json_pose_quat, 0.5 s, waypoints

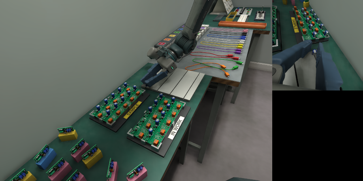R 678 59 33, 37 77 -53, 90 -43 1, 19. Base. Camera 285 518 424, 57 -57 -59, -75 -65 -9
{"arm": {"position": [0.678, 0.059, 0.033], "rotation": [0.256, -0.737, -0.471, -0.412], "gripper": 0.019}, "base": [0.000, 0.000, 0.000]}

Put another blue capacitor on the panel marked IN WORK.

{"arm": {"position": [0.678, 0.060, 0.032], "rotation": [0.256, -0.737, -0.470, -0.412], "gripper": 0.000}}
